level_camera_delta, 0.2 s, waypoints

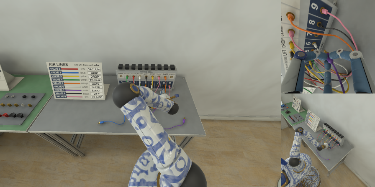R 147 659 568, -9 56 82, -17 80 -57, 9, tips 0 -11 130, 12 5 132, -13 6 131. Base. Head 0 48. Camera 1593, 0 74 67, 100 0 0

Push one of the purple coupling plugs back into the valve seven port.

R499511527505501500491t500501500i486497490m515497489 B500500500
